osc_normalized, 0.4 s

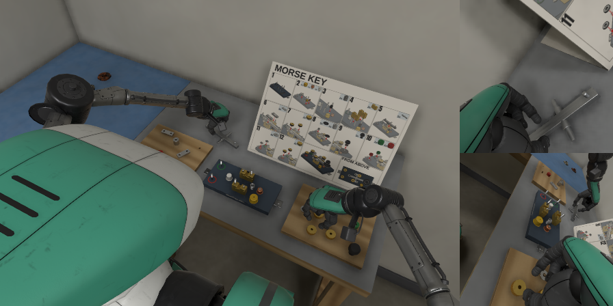R 431 -240 77, 0 0 -100, 23 97 0, 10, tips 16 29 124, 15 65 125, 6 43 74, -10 40 66, -21 39 59. L 654 171 25, 4 15 -99, -96 29 0, 10, tips 16 -29 123, 16 -64 124, 7 -44 74, -10 -40 65, -21 -39 59. Base. Camera -45 -220 849, 58 28 -77, 44 -90 1

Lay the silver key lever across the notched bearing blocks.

[0.000, 0.000, 0.000, 0.000, 0.000, 0.000, 0.78, 0.000, 0.000, 0.000, 0.000, 0.000, 0.000, 0.000, 0.000, 0.000, 0.000, 0.000, 0.000, 0.000, 0.000, 0.000, -0.004, -0.003, -0.062, 0.000, 0.000, 0.000, 0.68, -0.011, 0.052, 0.016, -0.011, -0.063, 0.016, 0.000, -0.001, 0.010, 0.000, 0.000, 0.000, -0.001, 0.005, 0.006, 0.000, 0.000, 0.000]
